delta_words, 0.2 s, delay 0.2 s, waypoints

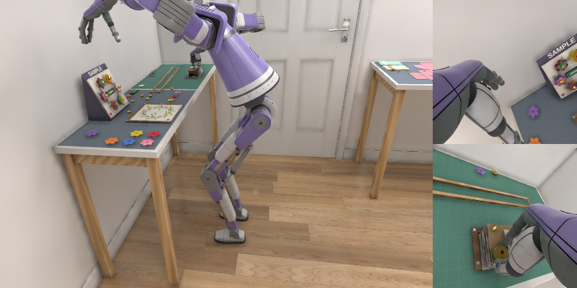R -151 477 1912, 0 100 0, -71 0 70, 15, tips 16 26 124, 16 67 125, 7 45 62, -10 43 56. L -419 166 1133, 0 100 0, 98 0 -17, 96, tips 15 12 123, 21 -106 124, 4 -106 125, -13 -107 122. Base. Camera 1346, -2 48 88, 100 5 0

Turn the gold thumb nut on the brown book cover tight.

R up 4 ccw 1 open 1t499499500i500501500m500499508r500498508 L right 1 down 1 tipaway 0 B500500500
